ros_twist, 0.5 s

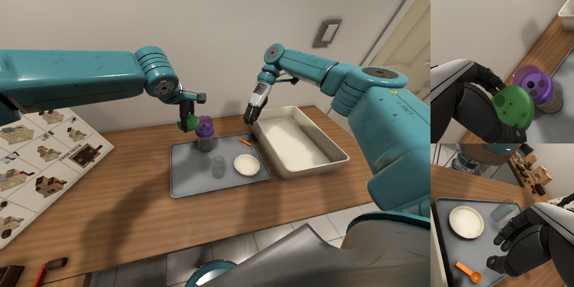R 512 -360 968, 0 2 -100, -42 91 2, 20, tips 15 29 125, 21 64 126, 4 64 126. L 550 -110 1020, 0 0 -100, -89 46 0, 68, tips 15 -4 124, 22 -88 126, 4 -88 125. Base. Head -24 47. Camera 153 -32 1331, 62 -28 -73, -41 -91 0

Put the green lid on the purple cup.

right_twist: {linear: {x: 0.000, y: 0.000, z: 0.000}, angular: {x: 0.00, y: 0.00, z: 0.00}}
right_gripper: {position: 0.020}
right_thumb: {thumb_x: 0.000, thumb_y: 0.000, thumb_z: 0.000}
right_index: {index_x: 0.000, index_y: 0.000, index_z: 0.000}
right_middle: {middle_x: 0.000, middle_y: 0.000, middle_z: 0.000}
left_twist: {linear: {x: 0.043, y: -0.113, z: -0.029}, angular: {x: 0.00, y: 0.01, z: -0.08}}
left_gripper: {position: 0.054}
left_thumb: {thumb_x: 0.000, thumb_y: 0.000, thumb_z: 0.000}
left_index: {index_x: 0.000, index_y: 0.000, index_z: 0.000}
left_middle: {middle_x: 0.000, middle_y: 0.000, middle_z: 0.000}
cmd_vel: {linear: {x: 0.000, y: 0.000}, angular: {z: 0.000}}
head: {pan: 0.00, tilt: 0.00}
